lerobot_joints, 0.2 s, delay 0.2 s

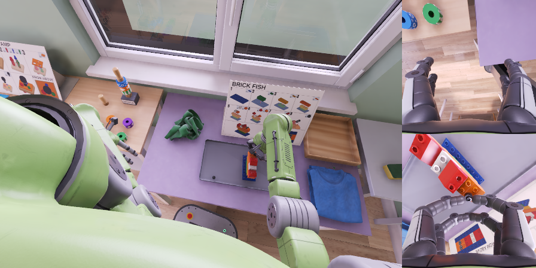R joints -12 -11 58 39 32 -103 -15, 491 -112 91, 1 0 -100, 52 86 0, 10, tips 18 -13 130, 18 13 131, -18 6 130, -18 -6 131. L joints 58 -49 77 75 47 -131 79, 234 445 197, 0 0 -100, 0 -100 0, 126, tips 18 74 147, 18 -74 147, -18 -74 147, -18 74 147. Torso joints 826. Base. Camera 91 23 893, 43 16 -89, 35 -94 0
{"right_j1.pos": -11.8, "right_j2.pos": -11.3, "right_j3.pos": 58.2, "right_j4.pos": 39.1, "right_j5.pos": 32.3, "right_j6.pos": -103.4, "right_j7.pos": -14.7, "right_grip.pos": 8, "right_thumb_x.pos": 18.4, "right_thumb_y.pos": -12.9, "right_thumb_z.pos": 130.0, "right_index_x.pos": 18.4, "right_index_y.pos": 12.7, "right_index_z.pos": 130.9, "right_middle_x.pos": -18.4, "right_middle_y.pos": 5.8, "right_middle_z.pos": 130.3, "right_ring_x.pos": -18.4, "right_ring_y.pos": -5.6, "right_ring_z.pos": 130.5, "left_j1.pos": 58.2, "left_j2.pos": -48.8, "left_j3.pos": 77.5, "left_j4.pos": 75.1, "left_j5.pos": 47.4, "left_j6.pos": -130.5, "left_j7.pos": 79.1, "left_grip.pos": 100, "left_thumb_x.pos": 18.5, "left_thumb_y.pos": 74.0, "left_thumb_z.pos": 146.6, "left_index_x.pos": 18.4, "left_index_y.pos": -74.1, "left_index_z.pos": 146.5, "left_middle_x.pos": -18.4, "left_middle_y.pos": -74.1, "left_middle_z.pos": 146.5, "left_ring_x.pos": -18.4, "left_ring_y.pos": 74.1, "left_ring_z.pos": 146.5, "t1.pos": 826.2, "forward.pos": 0.0, "left.pos": 0.0, "turn_left.pos": 0.0}

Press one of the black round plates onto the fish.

{"right_j1.pos": -11.8, "right_j2.pos": -10.9, "right_j3.pos": 57.7, "right_j4.pos": 38.9, "right_j5.pos": 32.1, "right_j6.pos": -102.9, "right_j7.pos": -14.8, "right_grip.pos": 0, "right_thumb_x.pos": 18.4, "right_thumb_y.pos": -7.3, "right_thumb_z.pos": 127.5, "right_index_x.pos": 18.4, "right_index_y.pos": 2.7, "right_index_z.pos": 125.6, "right_middle_x.pos": -18.4, "right_middle_y.pos": -3.0, "right_middle_z.pos": 125.2, "right_ring_x.pos": -18.4, "right_ring_y.pos": 3.4, "right_ring_z.pos": 125.5, "left_j1.pos": 58.1, "left_j2.pos": -48.8, "left_j3.pos": 77.5, "left_j4.pos": 75.0, "left_j5.pos": 47.3, "left_j6.pos": -130.6, "left_j7.pos": 79.2, "left_grip.pos": 100, "left_thumb_x.pos": 18.5, "left_thumb_y.pos": 74.0, "left_thumb_z.pos": 146.6, "left_index_x.pos": 18.4, "left_index_y.pos": -74.1, "left_index_z.pos": 146.5, "left_middle_x.pos": -18.4, "left_middle_y.pos": -74.1, "left_middle_z.pos": 146.5, "left_ring_x.pos": -18.4, "left_ring_y.pos": 74.1, "left_ring_z.pos": 146.5, "t1.pos": 826.0, "forward.pos": -0.1, "left.pos": -0.2, "turn_left.pos": 0.0}
